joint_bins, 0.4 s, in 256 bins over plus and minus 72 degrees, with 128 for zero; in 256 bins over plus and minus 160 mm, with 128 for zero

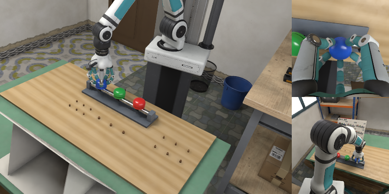R joints 32 17 123 0 40 119, 425 -229 100, 0 0 -100, -88 -48 0, 49, tips 0 -32 146, 31 -10 146, 19 27 146, -19 26 146, -31 -10 146. Torso joints 602. Base. Camera 1397 268 812, -78 -21 -58, -34 93 12

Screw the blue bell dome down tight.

128 128 129 128 127 166 55 128 128 128 128 128 128 128 128 128 128 128 128 128 128 128 128 128 128 128
